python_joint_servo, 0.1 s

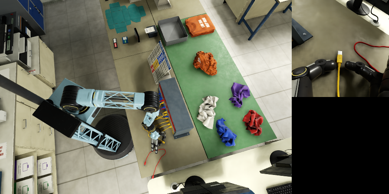R joints 64 88 -5 101 35 -50 91, 169 -623 10, -22 -68 -70, -98 15 15, 20, tips 0 -22 157, 30 125 157, 0 21 160, -30 123 159. Torso joints 852. Camera -26 -639 1659, 30 22 -93, 48 -88 -5
arm.servo_j([1.113, 1.542, -0.082, 1.770, 0.602, -0.875, 1.585])
arm.gripper.move(0.020)
arm.move_thumb(0.000, -0.022, 0.157)
arm.move_index(0.030, 0.125, 0.157)
arm.move_middle(0.000, 0.021, 0.160)
arm.move_ring(-0.030, 0.123, 0.159)
torso.move(0.852)

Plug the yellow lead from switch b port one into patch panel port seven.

arm.servo_j([1.112, 1.544, -0.083, 1.767, 0.605, -0.874, 1.583])
arm.gripper.move(0.011)
arm.move_thumb(0.000, -0.019, 0.158)
arm.move_middle(0.000, 0.016, 0.160)
arm.move_ring(-0.030, 0.125, 0.156)
